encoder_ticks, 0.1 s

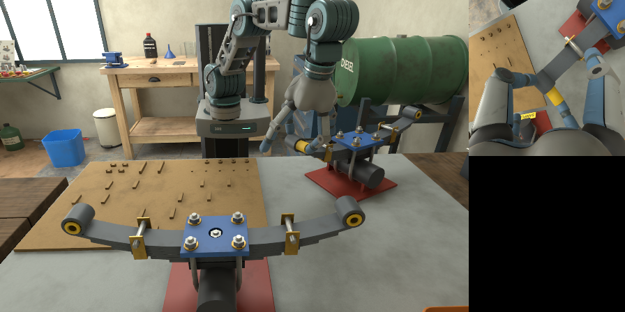R joints -5 -22 35 62 6 96 -5, 592 198 203, -20 -9 -98, 88 42 -22, 57, tips 0 -37 154, 98 0 156, 0 39 156, -97 0 156. Torso joints 592. Base. Camera 1216 36 487, -89 1 -46, 2 100 -2
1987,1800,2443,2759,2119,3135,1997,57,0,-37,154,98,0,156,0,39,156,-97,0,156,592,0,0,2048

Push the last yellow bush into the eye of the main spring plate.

1998,1782,2449,2762,2099,3137,2024,41,0,-17,147,98,0,155,0,3,139,-98,0,156,591,0,0,2048
